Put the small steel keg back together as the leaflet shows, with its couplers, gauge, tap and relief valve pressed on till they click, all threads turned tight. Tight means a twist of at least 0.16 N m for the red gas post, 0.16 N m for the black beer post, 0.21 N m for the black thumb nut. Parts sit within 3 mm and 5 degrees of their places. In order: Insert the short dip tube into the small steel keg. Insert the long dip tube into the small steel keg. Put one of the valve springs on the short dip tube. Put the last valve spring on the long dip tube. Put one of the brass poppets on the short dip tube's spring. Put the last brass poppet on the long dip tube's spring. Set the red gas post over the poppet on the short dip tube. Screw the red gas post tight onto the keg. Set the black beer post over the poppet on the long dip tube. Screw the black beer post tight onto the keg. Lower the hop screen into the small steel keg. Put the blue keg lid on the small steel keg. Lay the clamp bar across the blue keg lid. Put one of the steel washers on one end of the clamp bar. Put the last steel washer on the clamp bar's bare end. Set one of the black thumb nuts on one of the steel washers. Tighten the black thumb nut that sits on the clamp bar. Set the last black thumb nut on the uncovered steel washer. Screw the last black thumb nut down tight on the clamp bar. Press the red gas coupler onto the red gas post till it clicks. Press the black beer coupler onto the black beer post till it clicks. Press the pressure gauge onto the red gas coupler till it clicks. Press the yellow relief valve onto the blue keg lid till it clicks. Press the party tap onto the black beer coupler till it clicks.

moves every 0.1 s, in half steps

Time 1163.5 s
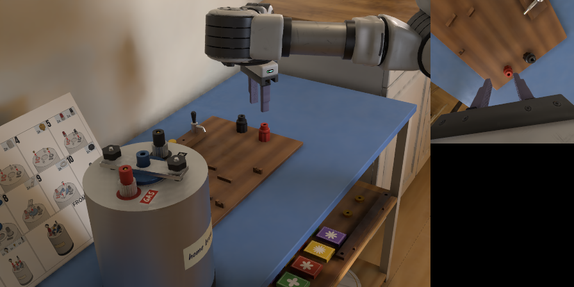C530 R522665577500600500458500591047e504585490

R509550529500502500500
R505538513
R502526504
hold
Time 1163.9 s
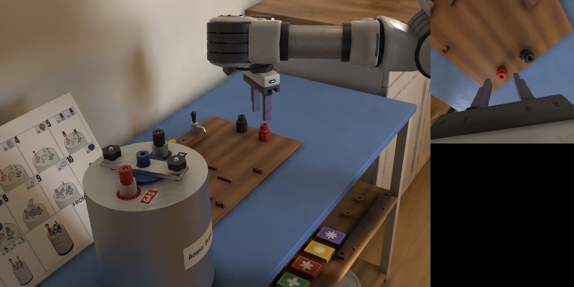C530 R524674581500600500459500591047e505590496

R500504500
hold
hold
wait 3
R506514501
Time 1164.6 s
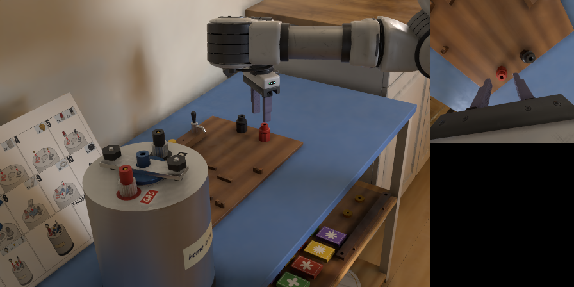C530 R524674581500600500459500591047e505590496

R512530499
R512546499
R504550498500500502500
R502548500
